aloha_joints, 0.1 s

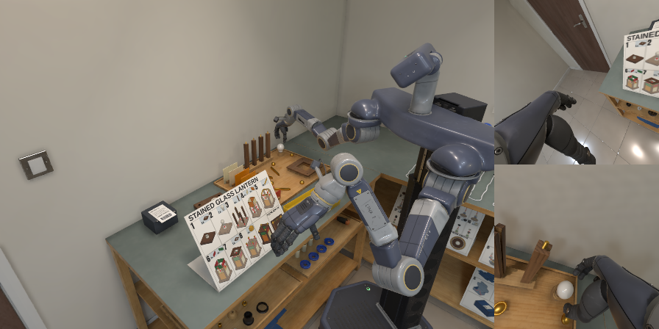R joints 90 62 -18 36 16 -60 -1, 176 -864 128, 0 1 -100, 20 -98 -1, 55, tips 15 12 124, 24 82 125, 7 82 125, -10 40 66, -21 39 60. L joints 28 69 -32 98 36 -115 25, 535 209 362, 0 0 -100, -100 0 0, 96, tips 15 12 123, 21 -106 124, 4 -106 125, -13 -107 122, -28 -104 102. Torso joints 579. Base. Camera 800 796 963, -21 -84 -49, -96 26 -4
[0.484, 1.198, -0.551, 1.709, 0.622, -2.012, 0.430, 1.00, 0.015, 0.012, 0.123, 0.021, -0.106, 0.124, 0.004, -0.106, 0.125, -0.013, -0.107, 0.122, -0.028, -0.104, 0.102, 1.563, 1.088, -0.308, 0.626, 0.285, -1.055, -0.013, 0.58, 0.015, 0.012, 0.124, 0.024, 0.082, 0.125, 0.007, 0.082, 0.125, -0.010, 0.040, 0.066, -0.021, 0.039, 0.060, 0.579, 0.000, 0.000, 0.000]

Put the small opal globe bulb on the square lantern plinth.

[0.484, 1.198, -0.551, 1.708, 0.622, -2.012, 0.429, 1.00, 0.015, 0.012, 0.123, 0.021, -0.106, 0.124, 0.004, -0.106, 0.125, -0.013, -0.107, 0.122, -0.028, -0.104, 0.102, 1.546, 1.118, -0.303, 0.514, 0.279, -0.967, -0.013, 0.58, 0.015, 0.012, 0.124, 0.024, 0.082, 0.125, 0.007, 0.082, 0.125, -0.010, 0.040, 0.065, -0.021, 0.039, 0.060, 0.579, 0.000, 0.000, 0.000]
